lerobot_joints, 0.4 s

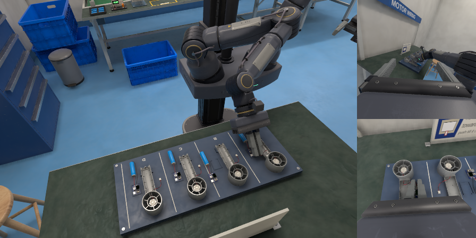R joints -63 93 -89 121 131 56 -80, 542 -162 24, 73 1 -68, 1 -100 0, 6. L joints 40 6 0 118 64 88 57, 379 233 245, 41 -91 -7, -88 -42 21, 110. Torso joints 444. Base. Camera 832 -475 575, -67 15 -72, 28 96 -6
{"right_j1.pos": -62.8, "right_j2.pos": 92.8, "right_j3.pos": -89.3, "right_j4.pos": 121.4, "right_j5.pos": 130.8, "right_j6.pos": 55.9, "right_j7.pos": -79.9, "right_grip.pos": 5, "left_j1.pos": 40.2, "left_j2.pos": 6.1, "left_j3.pos": 0.2, "left_j4.pos": 118.1, "left_j5.pos": 64.4, "left_j6.pos": 88.0, "left_j7.pos": 56.7, "left_grip.pos": 100, "t1.pos": 443.6, "forward.pos": 0.0, "left.pos": 0.0, "turn_left.pos": 0.0}

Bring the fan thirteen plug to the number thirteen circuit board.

{"right_j1.pos": -58.5, "right_j2.pos": 83.6, "right_j3.pos": -90.6, "right_j4.pos": 114.7, "right_j5.pos": 110.9, "right_j6.pos": 58.9, "right_j7.pos": -70.1, "right_grip.pos": 6, "left_j1.pos": 40.2, "left_j2.pos": 6.0, "left_j3.pos": 0.3, "left_j4.pos": 118.1, "left_j5.pos": 64.4, "left_j6.pos": 88.0, "left_j7.pos": 56.7, "left_grip.pos": 100, "t1.pos": 443.6, "forward.pos": -0.1, "left.pos": 0.0, "turn_left.pos": 0.0}
